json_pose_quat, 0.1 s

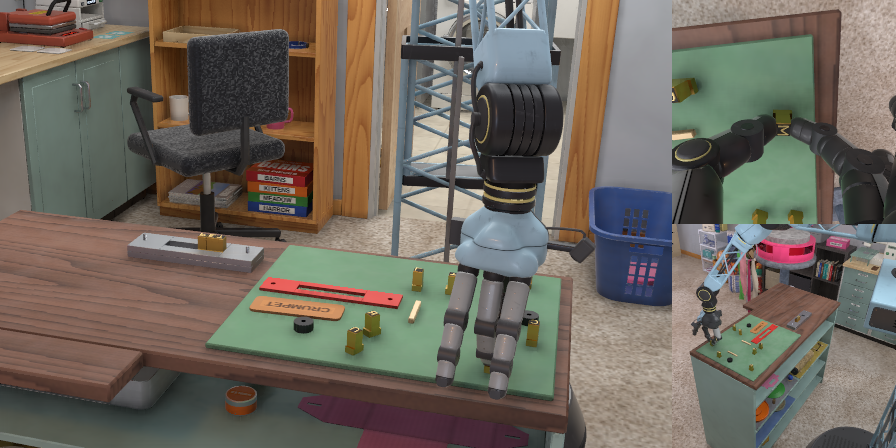R 868 -26 845, 6 -1 -100, 95 -32 6, 8, tips 0 -18 175, 30 102 173, 0 14 177, -30 102 173. Camera 1850 -148 1359, -93 -7 -35, -9 100 3
{"arm": {"position": [0.868, -0.026, 0.845], "rotation": [0.022, 0.812, 0.583, 0.020], "gripper": 0.008, "thumb": [0.000, -0.018, 0.175], "index": [0.030, 0.102, 0.173], "middle": [0.000, 0.014, 0.177], "ring": [-0.030, 0.102, 0.173]}}

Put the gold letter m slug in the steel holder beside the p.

{"arm": {"position": [0.867, -0.027, 0.848], "gripper": 0.000, "thumb": [0.000, -0.007, 0.171], "index": [0.030, 0.096, 0.175], "middle": [0.000, -0.003, 0.170], "ring": [-0.030, 0.098, 0.175]}}
